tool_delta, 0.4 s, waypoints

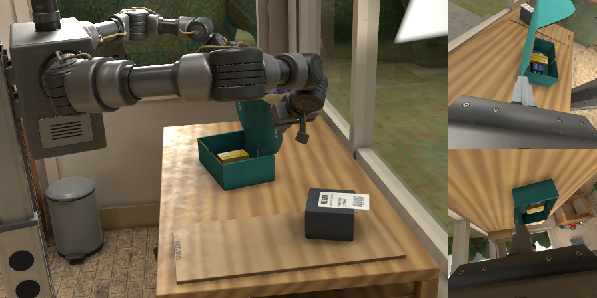R 122 503 1372, -27 67 69, -94 -2 -35, 0. L 2 514 1776, 26 58 -77, -94 -3 -34, 0. Base. Camera 697, -2 37 93, 100 6 0

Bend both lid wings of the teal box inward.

R506474510500486500500 L500499501500500500501 B500500500
